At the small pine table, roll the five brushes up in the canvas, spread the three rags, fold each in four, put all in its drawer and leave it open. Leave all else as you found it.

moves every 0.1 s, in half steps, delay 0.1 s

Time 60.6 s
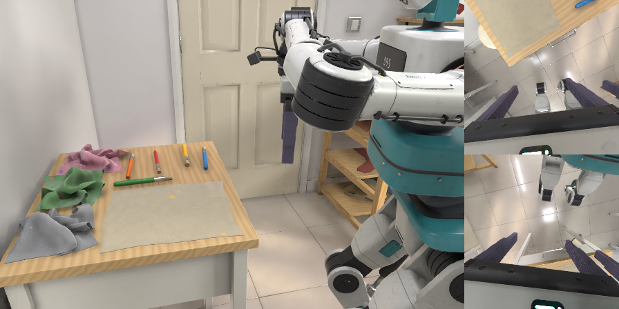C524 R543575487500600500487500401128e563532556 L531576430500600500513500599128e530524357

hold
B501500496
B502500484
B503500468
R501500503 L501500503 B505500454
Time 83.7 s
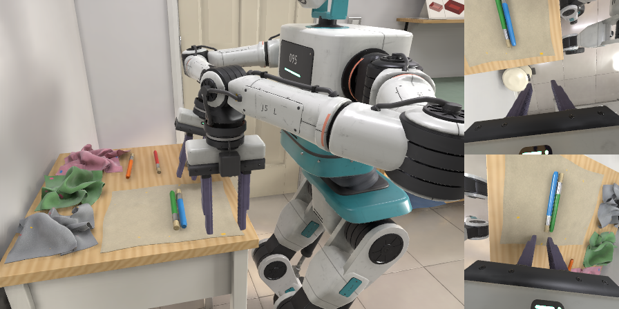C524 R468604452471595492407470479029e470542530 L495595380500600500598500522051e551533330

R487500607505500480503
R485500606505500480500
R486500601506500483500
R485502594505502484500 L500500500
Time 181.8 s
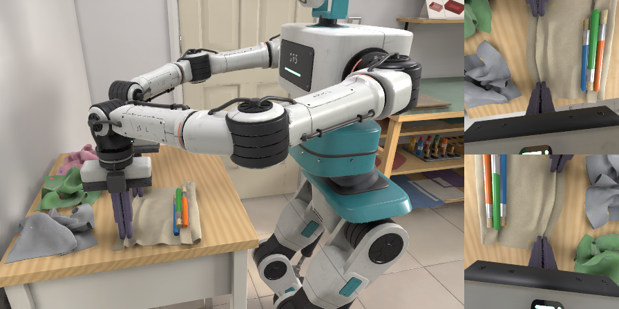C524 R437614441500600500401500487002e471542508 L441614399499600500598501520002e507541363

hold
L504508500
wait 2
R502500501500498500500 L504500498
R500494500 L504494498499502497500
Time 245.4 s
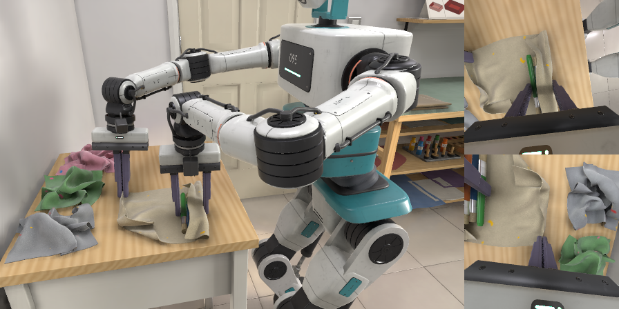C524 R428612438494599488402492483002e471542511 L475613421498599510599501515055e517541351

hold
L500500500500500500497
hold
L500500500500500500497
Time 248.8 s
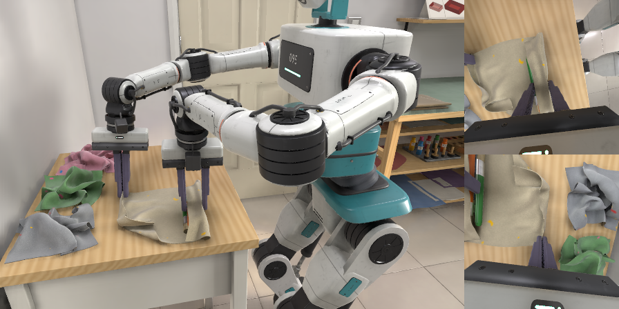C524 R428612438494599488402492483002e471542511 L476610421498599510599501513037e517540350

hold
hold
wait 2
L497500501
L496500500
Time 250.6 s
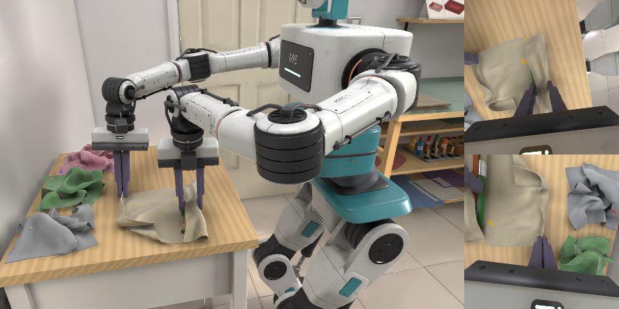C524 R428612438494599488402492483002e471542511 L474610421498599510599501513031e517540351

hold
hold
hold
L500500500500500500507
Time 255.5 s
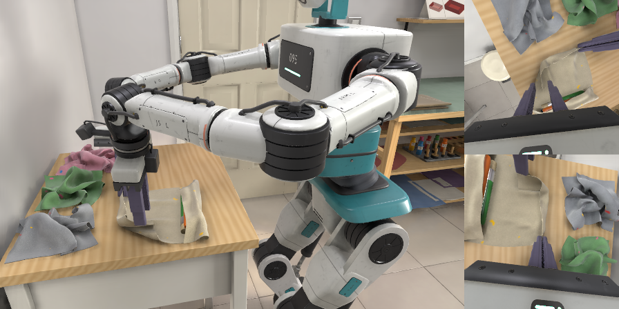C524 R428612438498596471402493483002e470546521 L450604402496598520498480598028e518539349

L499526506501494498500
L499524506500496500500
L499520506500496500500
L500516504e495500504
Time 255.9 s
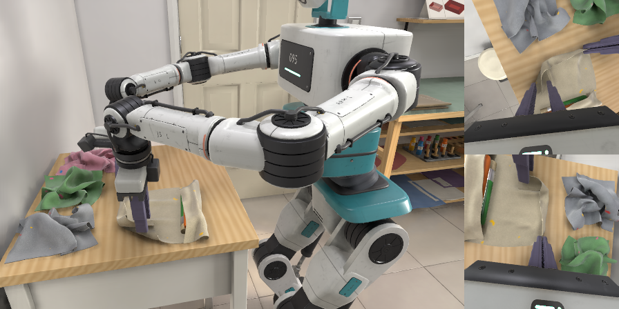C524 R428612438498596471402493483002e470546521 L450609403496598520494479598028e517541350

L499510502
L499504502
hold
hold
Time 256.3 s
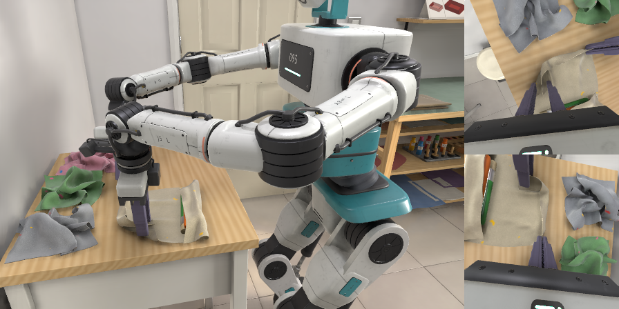C524 R428612438498596471402493483002e470546521 L450612404496598520493479598028e517541351

hold
L500500500500500500472
hold
hold
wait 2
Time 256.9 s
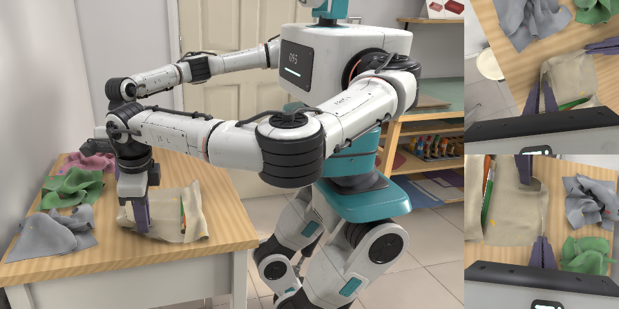C524 R428612438498596471402493483002e470546521 L450612404495598520493479598002e517541351

hold
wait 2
L498498499500502500500
R500500500 L497494498499506502500
R500496500 L498488496499510502500
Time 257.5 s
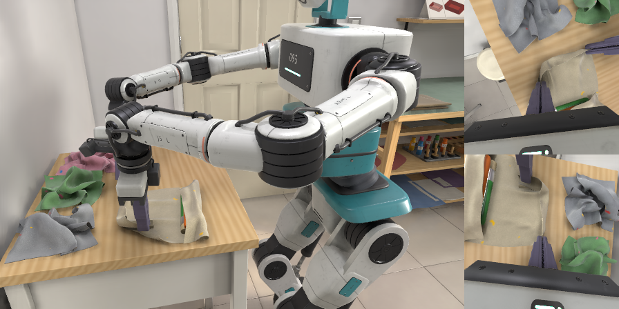C524 R428612438498596471402493483002e470546521 L450612404496598520493479598002e517541351

R500494500 L496484495501514503500
R500490500 L494480494500516504500
R503488499 L494478491500520504500
R503488499 L494478491498522503500
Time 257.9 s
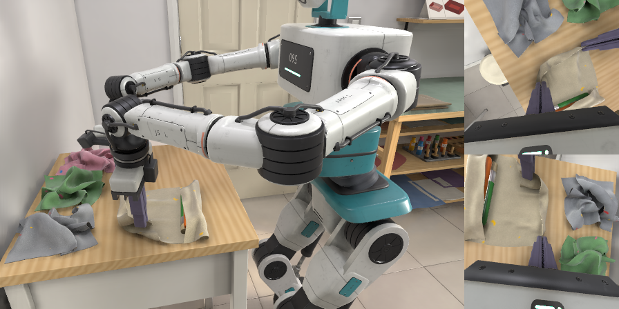C524 R428611438498596471402493483002e470545521 L449608403495598520503480598002e517540351

R502488501 L494480491498524503500
R502488501 L492480493499524506500
R502488501 L494482491499524506500
R503488499 L494488491500524504500
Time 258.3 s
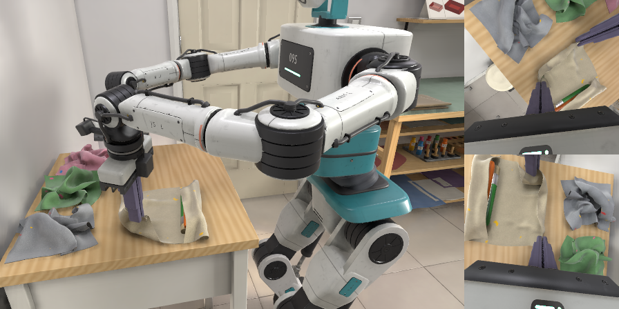C524 R429608438498596471402493483002e470544522 L447603401495598520524482595002e516538351

R503490499 L494492494498524503500
R502492501503502499500 L495492492497524505500
R503490502 L494492491496526507500
R504490500504500498500 L493494489495530504500
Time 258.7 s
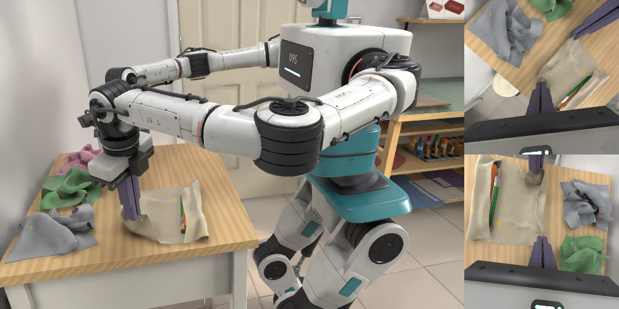C524 R429606439498596472402493483002e470543522 L446601399495598519542484589002e516537351

R503488502505500499500 L492494490493534503500
R503488502507502500500 L492492490492534505500e493488508
R506488501507502500500 L493492489491534506500e495484504
R506488501508502498500 L493494489492536505500
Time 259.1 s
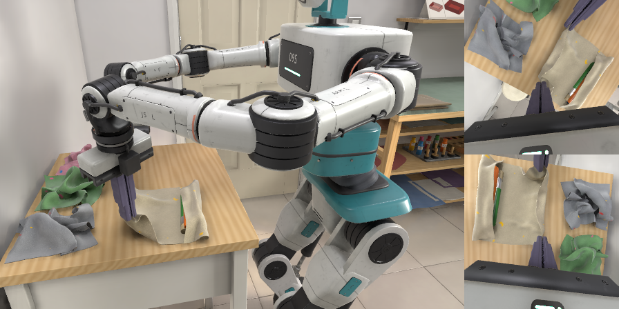C524 R430603439498597476401494484002e470541520 L444599397497599516563490577002e514536353

R505490503508502498500 L492496490492536502500
R503488502508502498500 L492494490492536502500
R505490503508502498500 L493496489491536504500
R504490500508502498500 L493496489492536502500
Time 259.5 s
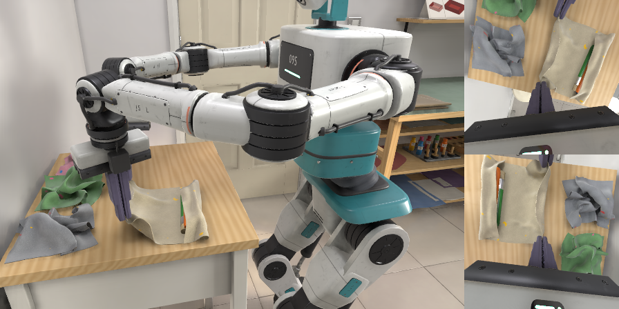C524 R431601439500598482401497485002e470539517 L443598394498599510582496557002e512534355

R504490500508502498500 L494496491492534502500
R503490502508502498500 L494496491492532502500
R505490503507500500500 L494496491493530500500
R504492500505500499500 L494496491494526499500
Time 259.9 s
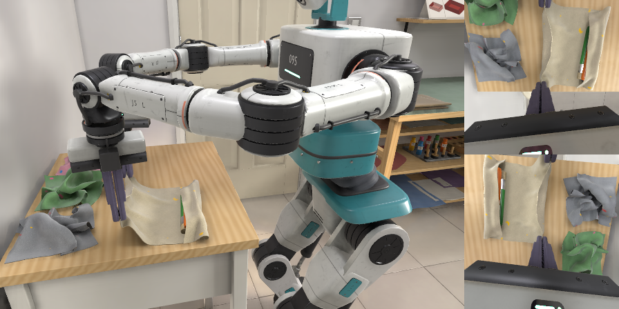C524 R432599440501599488401499486002e470536513 L441597392499600505594500534002e511533357

R503494502505502499500 L495496492494522499500
R502494501505502499500 L496498495496520500500
R503494499 L498498496497516501500
R503498499503500499500 L498500496497510501500
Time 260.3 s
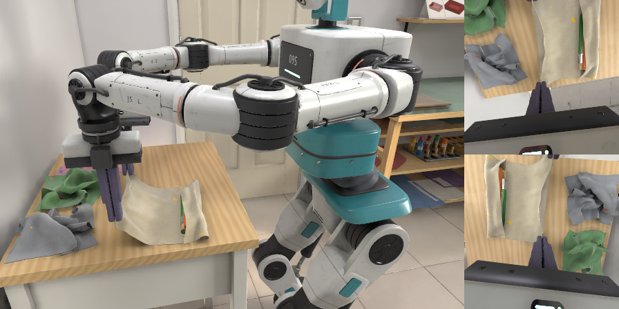C524 R433597440501600492401500487002e470535510 L440597391500600501598500519002e509532359

R502498501 L498500499497506501500
L500500500498504499500
hold
hold
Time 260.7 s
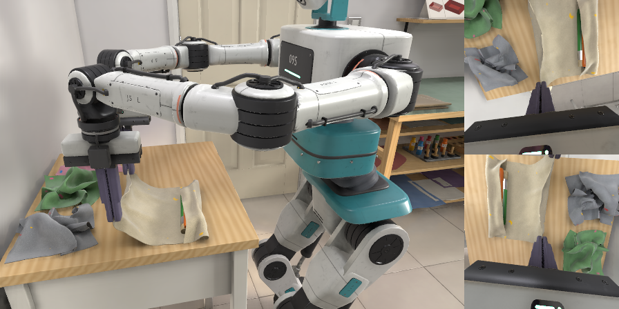C524 R433597440502600493401501487002e470534509 L440597390500600500599500513002e509532360

R504492500502500501500 L504492500
R512484503504500500500 L512482500e509488489
R521470504504500500500 L522470502e512478484
R528462503504500500500 L530462504
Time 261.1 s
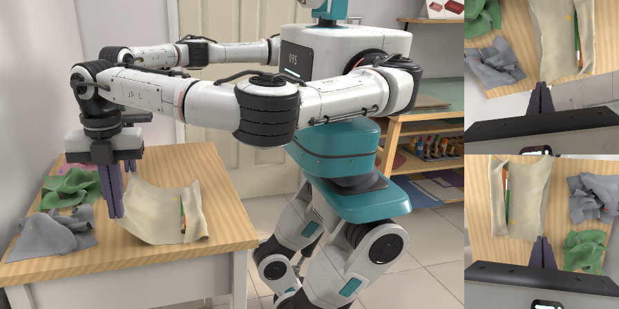C524 R435594440501600495401501487002e470533509 L442594390500600500599500514002e509531359

R535456505506500501500 L536456506
R539454505506500501500 L539454505
R542458504504500500500 L541458506
R541466506503500499500 L543466507
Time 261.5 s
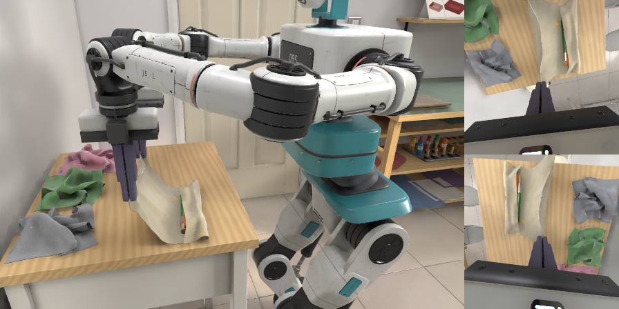C524 R443585441500600499401500487002e470528511 L450584392500600499599500514002e513527354

R540476508503500499500 L541474506
R541482506 L541482506
R544484505 L543484507
R545484506 L544484508
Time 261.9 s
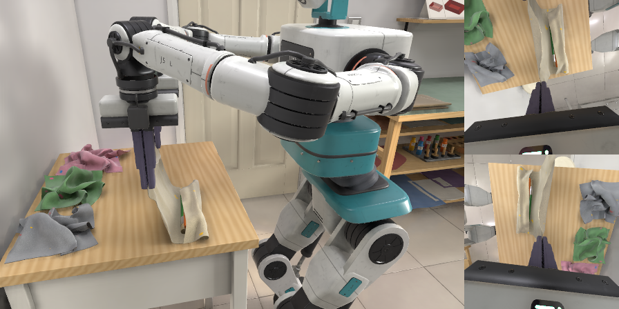C524 R452579443499600500401499487002e470525514 L459579393500600500599500514002e518525349

R546486509 L547486507
R546488509 L547490507e523492481
R547492507e502482513 L546494509
R545496506e502480513 L546496509
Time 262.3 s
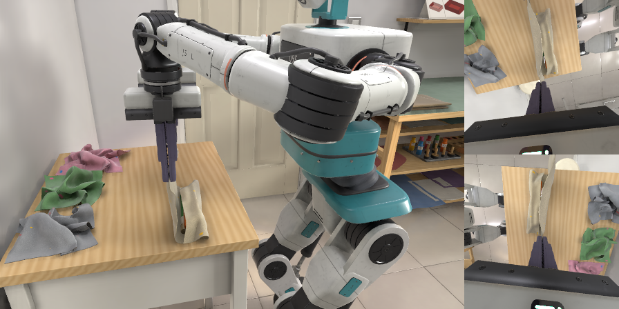C524 R461577444499600500401499487002e470524518 L468576394500600499599501514002e523523345

R544500508 L544500508
R545506506 L544504508
R545512506 L545512506
R544516508 L545516506
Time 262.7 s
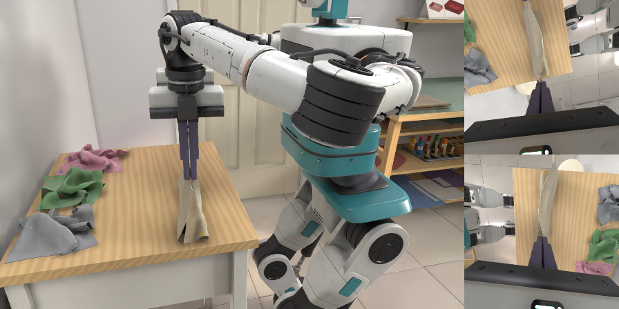C524 R472577446499600500401499487002e470521520 L479577397500600499599500514002e527523342

R544518508 L544518508
R543520507 L543520507
R539522505 L538522507
R536524506 L536524506
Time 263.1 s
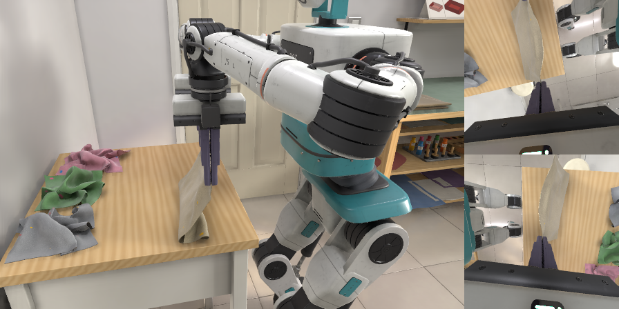C524 R482581448500600500401500487002e470523521 L489581398500600499599500514002e532525339

R534526506 L534526506
R530530504 L530530504
R530534504 L528534503
R530538504 L530538504
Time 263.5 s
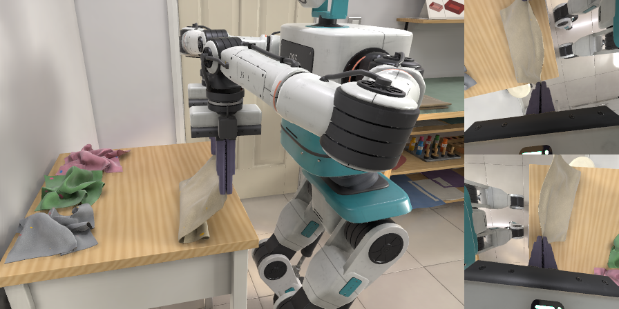C524 R489587449500600500401500487002e469526521 L496587399500600499599500514002e535528336

R528540503 L527540505
R524540503 L525542506
R523538505 L521538504e511510493
R519532504 L518532501
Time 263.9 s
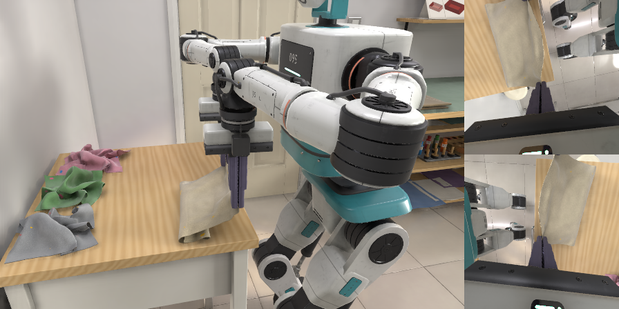C524 R495596450500600500401500487002e469530520 L502596400500600500599500514002e538532335

R512524503 L513522501
R509516501 L509514501
L504508500
hold
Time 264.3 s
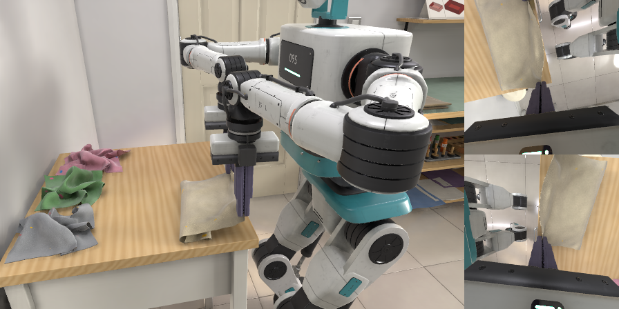C524 R498601450500600500401500487002e469533520 L504601401500600500599500514002e539533334

hold
hold
R497508501 L497506501
R496516500 L496514500
R492526498 L492526498
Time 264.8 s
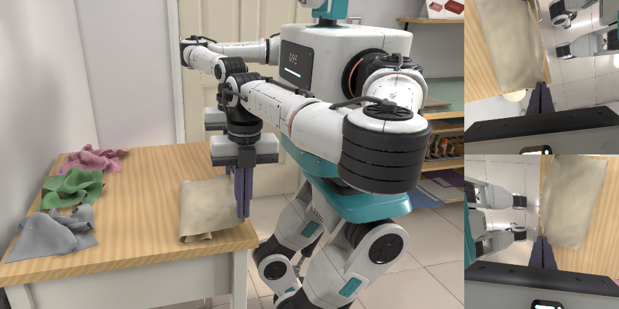C524 R497602450500600500401500487002e469534520 L504602401500600500599500514002e539534334

R489532498 L489534498
R489536498 L489536498
R489536498 L489534498
R492528498 L492528498
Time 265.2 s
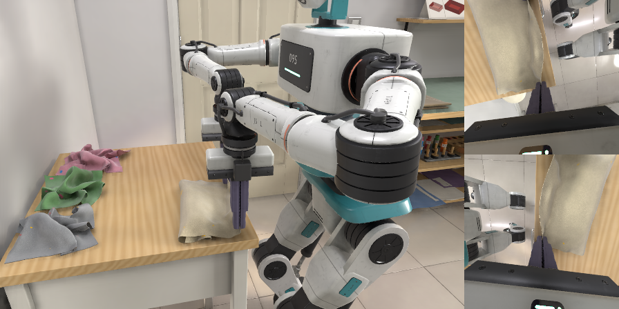C524 R495609450500600500401500487002e469537520 L502609400501600500599499514002e538537335

R496518500500500500505 L495518497502500501514
R498508499 L498508499502500501505
R500502500500500500507 L500502500500500500507
R502500501 L502500501
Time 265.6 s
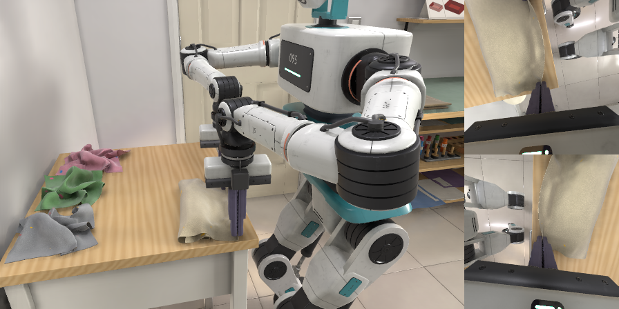C524 R494613449500600500401500487002e470540520 L501612400500600500599500514002e539539335

R504500500 L503500502
R511500502 L510498503
R517498503 L517498503500500500506
R519496504 L519496504
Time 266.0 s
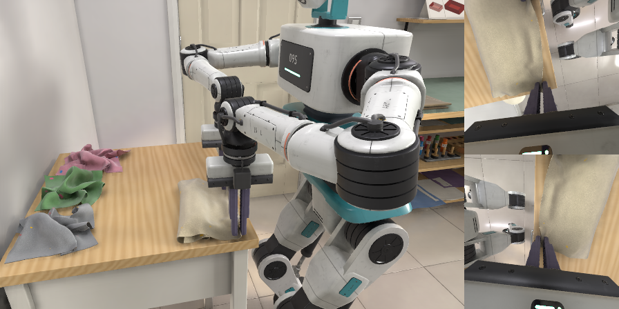C524 R496613450500600500401500487008e470540520 L503612400500600500599500514009e539539335

R515492502500500500504 L515494502500500500503
R508486502 L508486502
R502478501500500500508 L502478501500500500504
R497470501 L498470499
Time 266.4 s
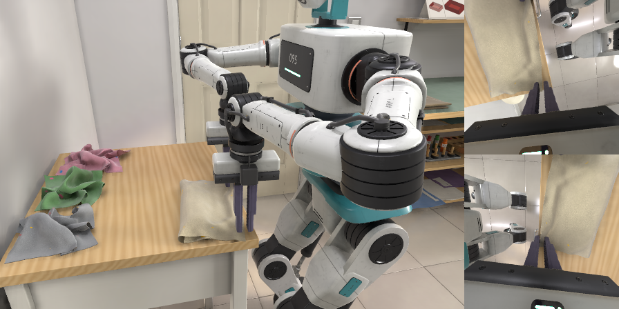C524 R499610450500600500401500487016e470539519 L505610401500600500599500514016e540538334

R496466500500500500504 L497466498500500500504
R494468499 L494468499
R492474498500500500507 L493474500500500500507
R487482494498500499500 L486482501e491486504
